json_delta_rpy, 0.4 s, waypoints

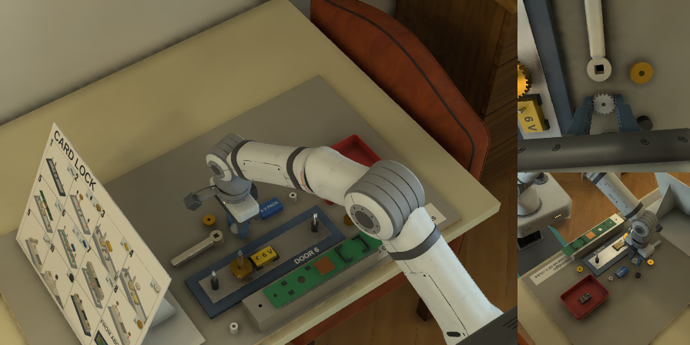R 639 227 812, -1 -1 -100, 99 11 -1, 30. Camera -289 591 2261, 56 -25 -79, -45 -89 -3

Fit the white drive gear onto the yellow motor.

{"arm": {"position": {"x": -22.8, "y": 0.5, "z": 38.2}, "rotation": {"roll": 0.0, "pitch": -0.1, "yaw": 0.0}, "grip": 0.22}}
